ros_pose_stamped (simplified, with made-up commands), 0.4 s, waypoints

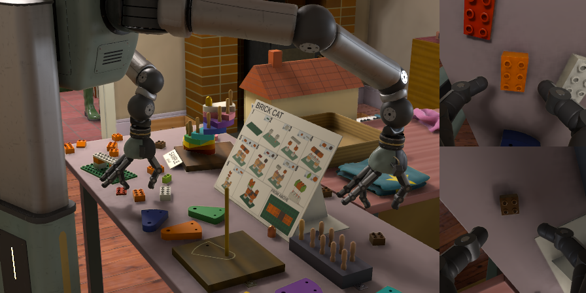R 464 -631 112, -6 6 -100, -67 74 8, 53, tips 0 -36 145, 23 100 132, 0 34 146, -23 100 132. L 296 52 48, -6 4 -100, 79 -61 -7, 54, tips 0 37 145, 23 -103 129, 0 -35 146, -23 -101 130. Base. Camera -931 -1216 757, 74 58 -32, 62 -79 -1
right_pose: {position: {x: 0.4641, y: -0.6309, z: 0.1120}, orientation: {x: 0.361, y: -0.932, z: -0.037, w: 0.017}}
right_gripper: {position: 0.0530}
right_thumb: {thumb_x: 0.0000, thumb_y: -0.0363, thumb_z: 0.1447}
right_index: {index_x: 0.0230, index_y: 0.1000, index_z: 0.1315}
right_middle: {middle_x: 0.0000, middle_y: 0.0343, middle_z: 0.1463}
right_ring: {ring_x: -0.0230, ring_y: 0.1000, ring_z: 0.1315}
left_pose: {position: {x: 0.2962, y: 0.0516, z: 0.0478}, orientation: {x: -0.897, y: -0.441, z: 0.018, w: 0.033}}
left_gripper: {position: 0.0537}
left_thumb: {thumb_x: 0.0000, thumb_y: 0.0367, thumb_z: 0.1449}
left_index: {index_x: 0.0230, index_y: -0.1029, index_z: 0.1288}
left_middle: {middle_x: 0.0000, middle_y: -0.0347, middle_z: 0.1463}
left_ring: {ring_x: -0.0230, ring_y: -0.1013, ring_z: 0.1304}
base: {forward: 0.0000, left: 0.0000, turn_left: 0.000}

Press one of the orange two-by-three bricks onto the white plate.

right_pose: {position: {x: 0.4652, y: -0.6324, z: 0.0538}, orientation: {x: 0.361, y: -0.932, z: -0.032, w: 0.015}}
right_gripper: {position: 0.0540}
right_thumb: {thumb_x: 0.0000, thumb_y: -0.0367, thumb_z: 0.1447}
right_index: {index_x: 0.0230, index_y: 0.1034, index_z: 0.1282}
right_middle: {middle_x: 0.0000, middle_y: 0.0347, middle_z: 0.1464}
right_ring: {ring_x: -0.0230, ring_y: 0.1034, ring_z: 0.1282}
left_pose: {position: {x: 0.2960, y: 0.0514, z: 0.0475}, orientation: {x: -0.897, y: -0.441, z: 0.019, w: 0.033}}
left_gripper: {position: 0.0534}
left_thumb: {thumb_x: 0.0000, thumb_y: 0.0373, thumb_z: 0.1450}
left_index: {index_x: 0.0230, index_y: -0.1023, index_z: 0.1290}
left_middle: {middle_x: 0.0000, middle_y: -0.0353, middle_z: 0.1464}
left_ring: {ring_x: -0.0230, ring_y: -0.1029, ring_z: 0.1289}
base: {forward: -0.0001, left: 0.0002, turn_left: 0.000}
